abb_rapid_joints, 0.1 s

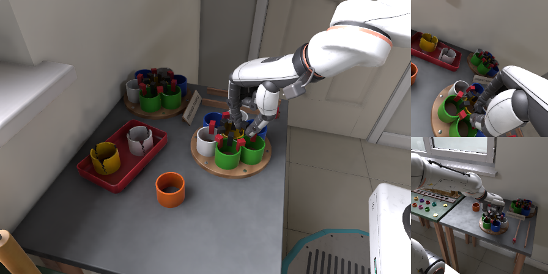R joints -4 -17 135 -47 36 47, 515 -19 88, 5 -3 -100, 91 -42 6, 0, tips 22 51 176, 24 82 177, 9 64 89, -14 61 79, -31 59 72. Torso joints 309. Base. Camera 432 476 493, 25 -70 -67, -93 -37 5
MoveAbsJ [-4.5,-17.4,135.3,-47.3,36.3,47.3], vmax, fine, tool0;
g_MoveTo 0.4;
Set_thumb [22.0,51.4,175.8];
Set_index [23.5,81.8,177.4];
Set_middle [9.0,64.3,88.9];
Set_ring [-14.2,61.0,79.4];
Set_little [-31.2,59.0,72.3];
Set_torso [308.6];
Set_base [0.0,0.0,0.0];

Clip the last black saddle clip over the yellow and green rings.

MoveAbsJ [-4.3,-17.1,136.0,-47.9,35.2,48.5], vmax, fine, tool0;
g_MoveTo 0.0;
Set_thumb [24.7,72.5,168.7];
Set_index [26.5,61.5,169.3];
Set_middle [8.9,63.9,89.0];
Set_ring [-14.3,61.4,79.0];
Set_little [-30.5,58.5,72.7];
Set_base [-0.1,0.0,0.0];
